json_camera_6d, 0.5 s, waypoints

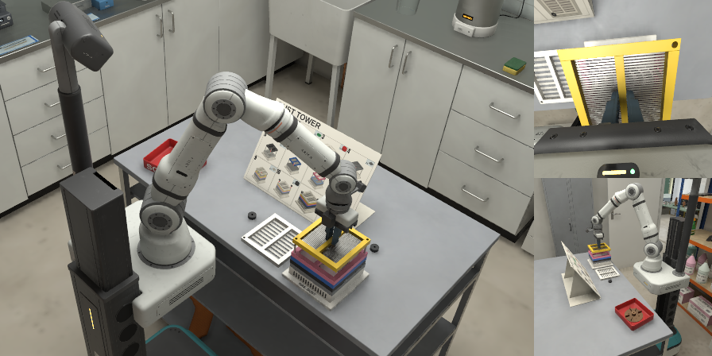R 182 167 1781, -5 76 65, 73 47 -49, 11. Base. Camera 2283, 6 -76 -65
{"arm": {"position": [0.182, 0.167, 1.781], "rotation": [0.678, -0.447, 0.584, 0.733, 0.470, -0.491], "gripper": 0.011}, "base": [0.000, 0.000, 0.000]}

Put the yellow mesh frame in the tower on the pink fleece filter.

{"arm": {"position": [0.181, 0.175, 1.788], "rotation": [0.678, -0.447, 0.583, 0.733, 0.470, -0.491], "gripper": 0.007}, "base": [0.000, 0.000, 0.000]}
